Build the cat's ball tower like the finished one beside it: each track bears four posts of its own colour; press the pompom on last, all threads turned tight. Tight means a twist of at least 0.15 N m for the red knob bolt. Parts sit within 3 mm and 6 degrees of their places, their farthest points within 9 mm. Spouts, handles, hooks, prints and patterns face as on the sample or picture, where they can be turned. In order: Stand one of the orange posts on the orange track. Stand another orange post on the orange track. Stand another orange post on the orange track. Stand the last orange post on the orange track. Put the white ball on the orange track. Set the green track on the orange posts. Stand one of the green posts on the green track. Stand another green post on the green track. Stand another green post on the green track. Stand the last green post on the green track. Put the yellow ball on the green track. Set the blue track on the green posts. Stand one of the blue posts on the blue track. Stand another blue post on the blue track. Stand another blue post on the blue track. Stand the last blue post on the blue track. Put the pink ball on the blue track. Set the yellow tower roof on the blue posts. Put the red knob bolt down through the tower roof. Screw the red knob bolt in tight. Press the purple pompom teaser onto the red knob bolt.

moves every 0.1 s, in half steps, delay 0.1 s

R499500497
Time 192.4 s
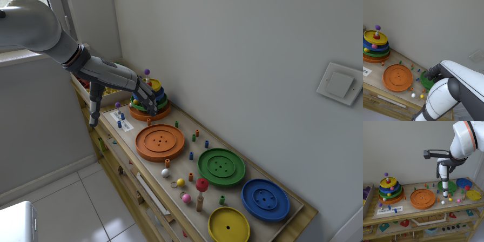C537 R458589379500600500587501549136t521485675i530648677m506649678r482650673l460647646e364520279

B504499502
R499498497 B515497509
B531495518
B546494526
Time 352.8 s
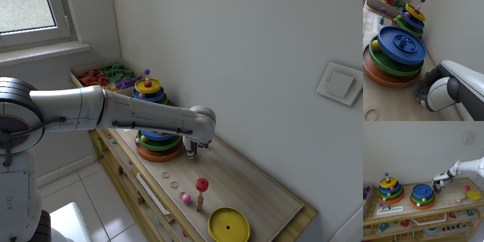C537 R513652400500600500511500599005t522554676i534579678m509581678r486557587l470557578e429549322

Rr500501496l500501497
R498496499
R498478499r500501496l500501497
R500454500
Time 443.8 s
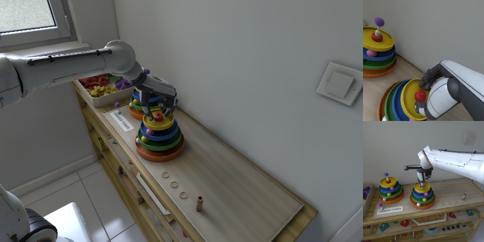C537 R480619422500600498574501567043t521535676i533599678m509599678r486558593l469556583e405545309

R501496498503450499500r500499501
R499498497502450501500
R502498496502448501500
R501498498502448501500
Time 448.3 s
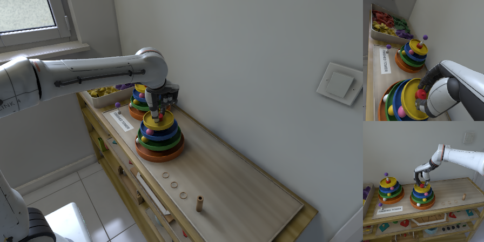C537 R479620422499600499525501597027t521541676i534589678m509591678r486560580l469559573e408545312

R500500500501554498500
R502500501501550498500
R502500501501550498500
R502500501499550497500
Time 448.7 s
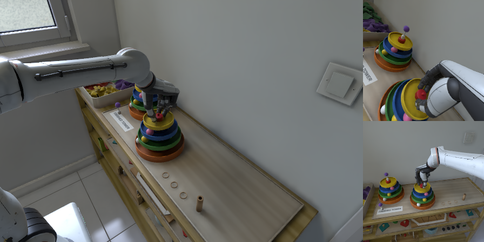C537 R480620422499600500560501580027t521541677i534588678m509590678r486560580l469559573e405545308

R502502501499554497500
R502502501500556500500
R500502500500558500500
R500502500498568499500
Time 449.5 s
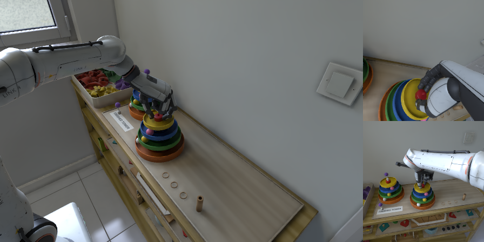C537 R480620422500600501600500491027t520541676i534589678m509591678r486560580l469559573e410546322

R499506502497586501500
R500506500496586503500
R500508500498582504500
R501506498498564504500
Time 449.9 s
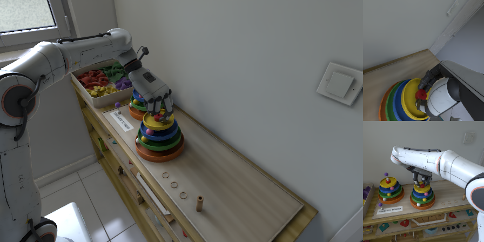C537 R480620422501600501574500433027t520541676i534589678m509591678r486560580l469559573e417552342

R501506498498542504500
R499506497498522504500
Rt504517496m500492497r500501499
R498506499
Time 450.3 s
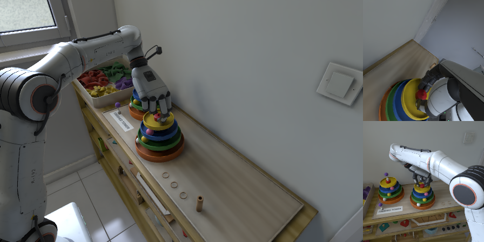C537 R480620422501600500560500420027t520541676i534589678m509591678r486560580l469559573e420555348

hold
Rt502512497i499494498m500494498
R499504497t501503499i500498499m500498499
R499500497t500499500i500501500m500501500
R498498499500498500500t500499500i500501500m500501500
R498496499500494500500t500499500i500502500m500502500
R498496499500490500500t500498500i500502500m500502500
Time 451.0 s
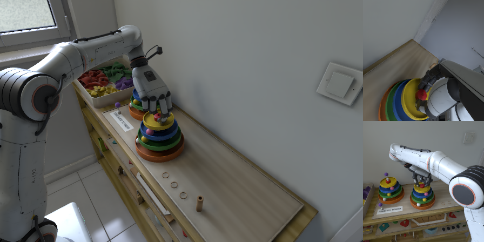C537 R480620422500600500560500420031t520539676i534590678m509593678r486561580l469559573e420555349

R498498499500478500500t500494500i500508500m500506500r500499502l500499502
R496498498500450500500t501495500m500506500r500498506l501497504
R495498497500424500500m500504500r500498505l501497507
R496494495503412499500m501500500r500498509l501499504
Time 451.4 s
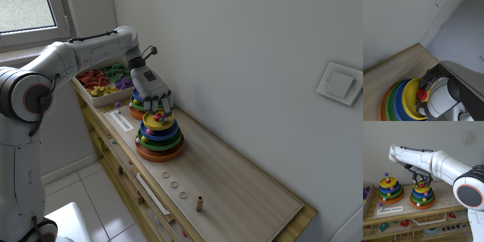C537 R480620423500600499580499440043t521534676i534598678m509600678r486559584l469557576e416550339

R497494496503406499500m500499500l500500502
R500494496503402499500r500499506l500500502
R500494496503400499500l500500502
R500492496503408499500r500500502l501500502
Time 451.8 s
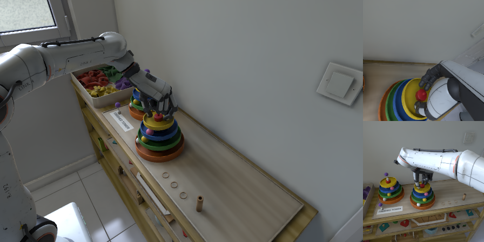C537 R480620423499600498600501507044t521534676i534599678m509599678r486557592l469556580e409545318

R502492496505424498500l501500502
R502494496504436500500l500500503
R502496496503442499500
R502496496503444499500l500500502
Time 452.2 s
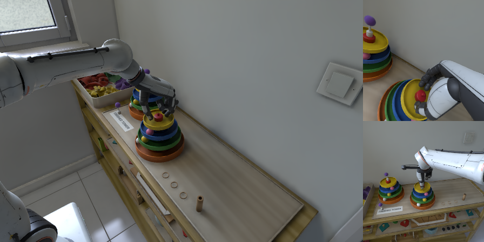C537 R480619422500600499584501555044t521534676i534599678m509599678r486557594l470556583e406545310

R501496498503446499500
R501496498503450499500
R501498498502450501500
R500498496502448501500
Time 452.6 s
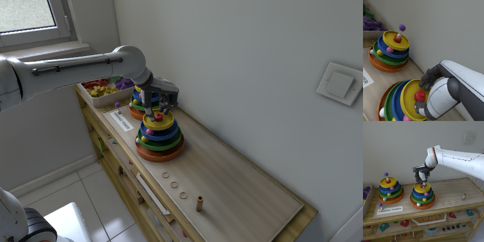C537 R480619422501600499551501586044t521534676i534599678m509599678r486557594l469556585e406545310

R500498496502446501500
R499500497502446501500
R501500498501446503500
R501500498501440503500
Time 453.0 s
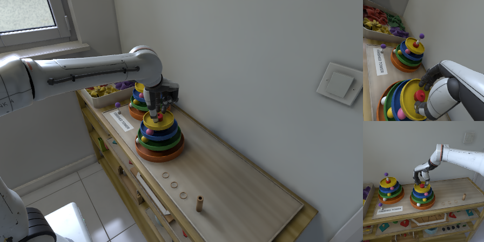C537 R479619422501600499513500599044t521534676i534599678m509599678r486557594l469556585e410545314

R502500496501432503500
R500500496499428502500
R500500496499422502500
R500502496499418502500
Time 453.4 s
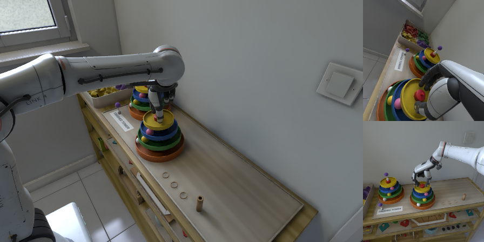C537 R480619422502600500470500595044t521534676i534599678m509599678r486557594l469556585e418546321

R502502496498414504500
R501500498496416503500
R501500498496418503500
R501500498496432503500
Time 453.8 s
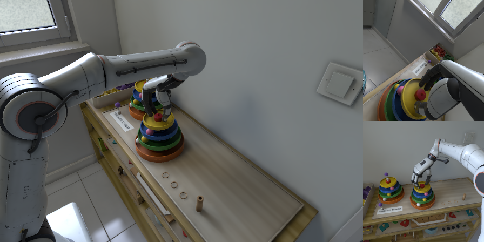C537 R480620421502600501420501559044t521534676i534599678m509599678r486557594l469556585e433553335

R501502498496448503500
R499500497496470503500
hold
hold
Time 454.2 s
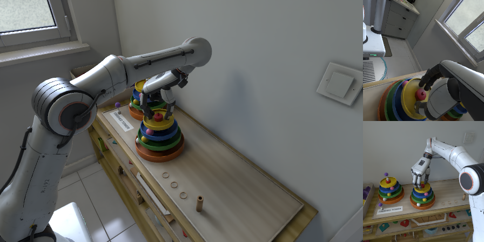C537 R480620421501600501403501523044t521534676i534599678m509599678r486557594l469556585e440560345

R498498499499500502500
hold
Rt500502500i500498500m500497500
Rt500505500i500495500m500495500
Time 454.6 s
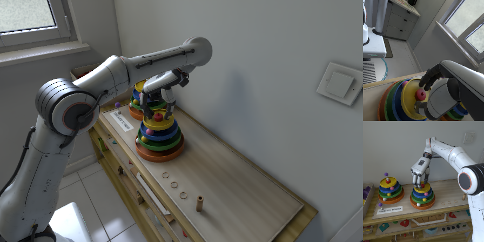C537 R480620422500600500403500523044t521534676i534599678m509599678r486557594l469556585e441560345

Ri500495500m500495500
Rt500504500i500495500m500495500
Rt500503500i500495500m500495500
Rt500503500i500495500m500495500
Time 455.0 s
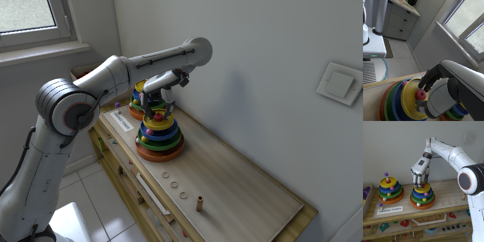C537 R480620422500600500403500523032t521539676i534592678m509592678r486557594l469556585e441560345

Rt500499500i500494500m500500499
Rt501505499i499498499m500497498r500500499l501500499
Rt501512497i499496498m500494497r500500496l501500496
Rt502518495i498493497m500491497
R500500496500502500500t501511497i499494498m500494498r500500496l501501496
